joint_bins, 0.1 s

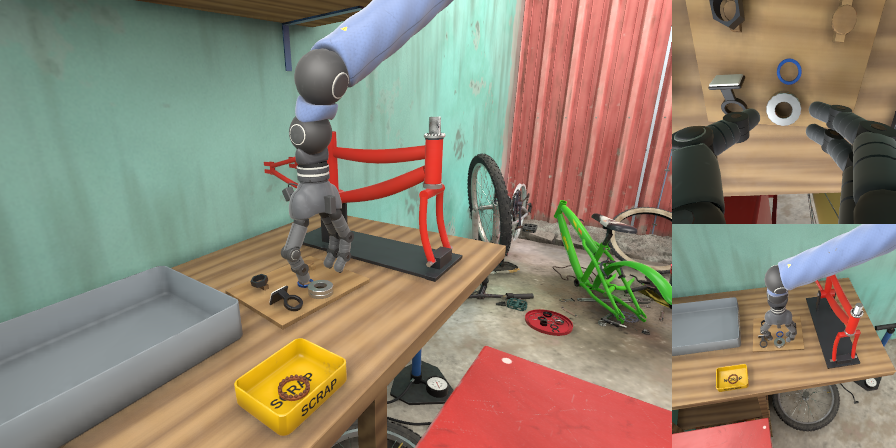R joints 101 4 -130 75 -54 19 -82, 878 36 848, 0 0 -100, -42 -91 0, 58, tips 0 -41 177, 15 39 178, -15 40 178. Torso joints 743. Base. Camera 586 673 1169, 35 -88 -32, -93 -35 -4

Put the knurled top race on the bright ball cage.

126 128 129 127 127 127 127 98 128 128 128 128 128 128 128 128 128 126 128 128 128
